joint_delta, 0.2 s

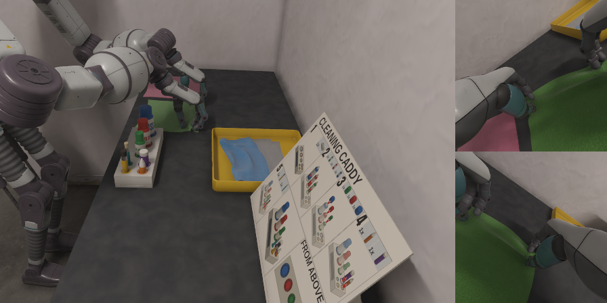R joints 69 40 -82 109 22 -72 77, 646 -70 22, 0 1 -100, 100 0 0, 19, tips 21 47 155, 29 81 155, 6 91 155. L joints 32 24 -31 109 8 -80 37, 658 126 21, 0 1 -100, -100 -2 0, 0, tips 22 -53 153, 30 -85 154, 6 -60 154. Torso joints 528. Base. Camera 716 -1167 611, 6 84 -54, 100 -4 6

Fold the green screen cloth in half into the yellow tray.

R499500499497495502501481t502518494i500489497m500495499 L499500500500497503501501t501484494i500508499m501505498 B500500500
